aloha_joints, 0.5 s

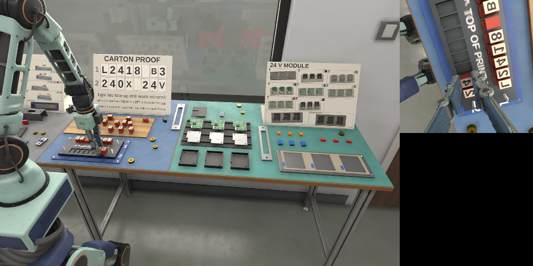R joints 35 24 28 134 -26 26 -76, 367 -58 41, 1 0 -100, 100 0 1, 20. Torso joints 336. Base. Camera -456 -591 746, 80 10 -59, 11 -99 -2
[0.605, 0.414, 0.481, 2.346, -0.450, 0.448, -1.323, 0.15, 0.336, 0.000, 0.000, 0.000]

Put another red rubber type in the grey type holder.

[0.605, 0.414, 0.481, 2.346, -0.450, 0.448, -1.322, 0.23, 0.336, 0.000, 0.000, 0.000]
